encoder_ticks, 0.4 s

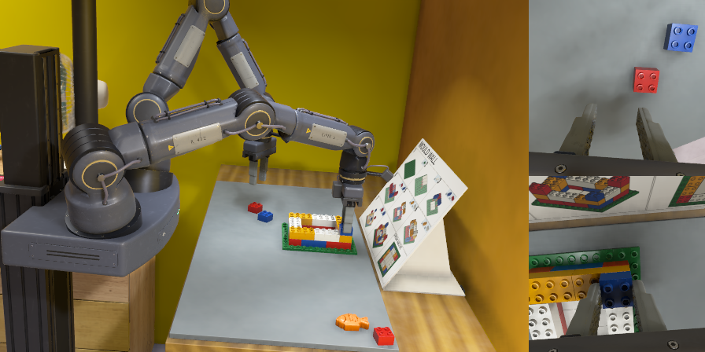R joints -31 86 -6 30 -12 75 30, 603 119 80, 0 0 -100, 7 -100 0, 31. L joints 11 22 -19 119 -21 32 -39, 349 366 99, 0 0 -100, -47 -88 0, 41. Torso joints 548. Base. Camera 475 -1299 666, -6 95 -32, 99 9 7
1700,3024,1981,2386,1911,2899,2385,31,2172,2301,1833,3402,1812,2409,1603,41,548,0,0,2048

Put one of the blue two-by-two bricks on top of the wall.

1700,3022,1980,2391,1911,2898,2386,41,2172,2299,1833,3404,1811,2409,1603,41,548,0,0,2048
